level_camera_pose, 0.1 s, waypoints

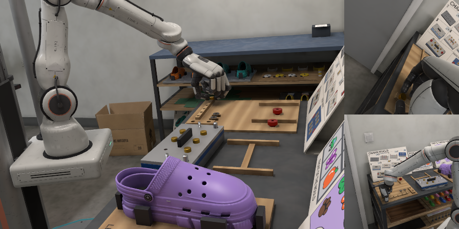R 105 411 1350, 0 100 1, 94 0 -34, 6, tips 24 46 154, 25 86 156, 9 62 105, -14 57 94, -30 55 84. Base. Camera 1224, -4 31 95, 99 11 0
R526603587500600501594500466006t500500500i500500500m500500500r500500500l500500500 B500500500

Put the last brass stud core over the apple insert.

R526603587500600501594500466002t501505498i502491497m500500499r500500498l500500499
